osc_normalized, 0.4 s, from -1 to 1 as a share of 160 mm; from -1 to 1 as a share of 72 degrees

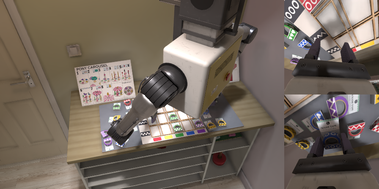R 63 -392 85, -1 0 -100, 61 -79 0, 50. L 303 -21 84, 0 1 -100, -100 -7 0, 60. Base. Camera -315 715 1183, 49 -54 -68, -77 -64 -5

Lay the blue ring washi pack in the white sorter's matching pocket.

[0.502, 0.346, -0.021, 0.003, -0.004, -0.504, -0.05, 0.603, 0.285, -0.027, -0.005, 0.006, -0.376, -0.28, 0.000, 0.000, 0.000]
